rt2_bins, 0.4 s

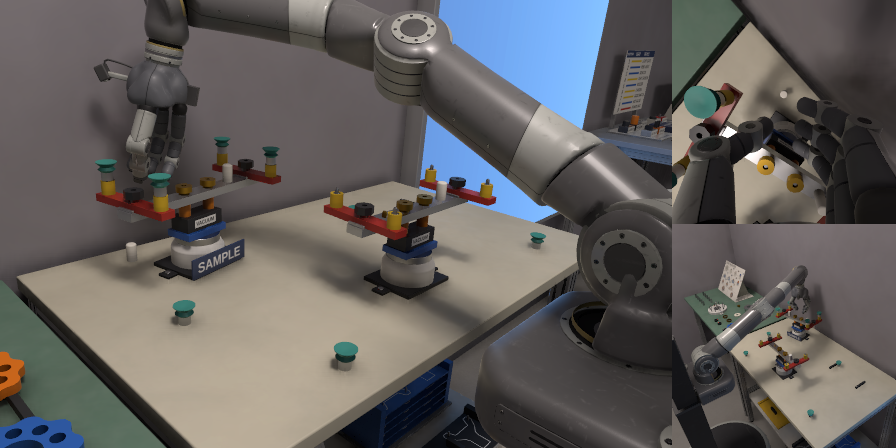R 799 188 175, 11 17 -98, 69 -72 -5, 27, tips 0 -26 176, 30 24 178, 0 24 178, -30 24 178. Base. Camera -74 634 428, 64 -68 -34, -71 -70 6

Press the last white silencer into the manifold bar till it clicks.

0 129 130 118 129 127 131 208 128 128 128 128 128 128 128 128 128 128 128 128 128 128 128
